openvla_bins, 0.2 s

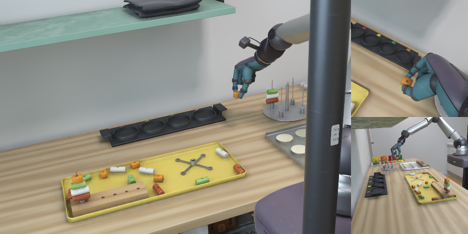R 202 -79 1409, -22 93 28, -39 -35 85, 6, tips 15 31 124, 16 60 125, 6 44 69, -10 41 61, -22 40 55. Base. Camera 1498, -9 -91 -41

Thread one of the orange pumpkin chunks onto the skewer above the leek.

153 108 152 129 142 133 0 128 128 128 128 128 128 128 128 128 128 128 128 128 128 128 128 128 128
